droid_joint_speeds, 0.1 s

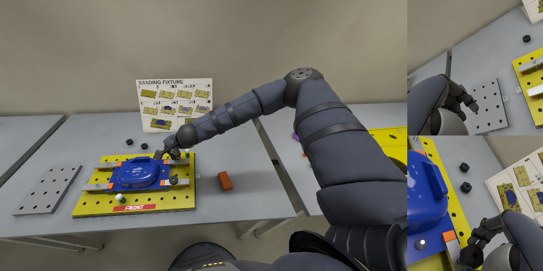R joints 100 20 -118 109 50 -49 80, 504 19 106, 0 0 -100, 87 50 0, 29, tips 15 26 124, 24 70 125, 6 70 125, -10 43 56, -22 42 50. L joints 87 111 -66 125 91 -73 22, 361 469 302, 0 0 -100, -100 -9 0, 20, tips 15 -23 124, 15 -71 125, 6 -43 74, -10 -40 66, -21 -39 60. Torso joints 739. Base. Head -14 46. Camera 128 -19 602, 67 -16 -72, -24 -97 0

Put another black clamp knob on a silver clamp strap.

[-0.08, 0.02, -0.01, 0.03, -0.19, -0.01, 0.10, 0.85, 0.000, 0.000, 0.000, 0.000, 0.000, 0.000, 0.000, 0.000, 0.000, 0.000, 0.000, 0.000, 0.000, 0.000, 0.000, 0.00, 0.00, 0.00, 0.00, 0.00, 0.00, 0.00, 0.80, 0.000, 0.000, 0.000, 0.000, 0.000, 0.000, 0.000, 0.000, 0.000, 0.000, 0.000, 0.000, 0.000, 0.000, 0.000, 0.000, 0.000, 0.000, 0.00, 0.00, 0.00]
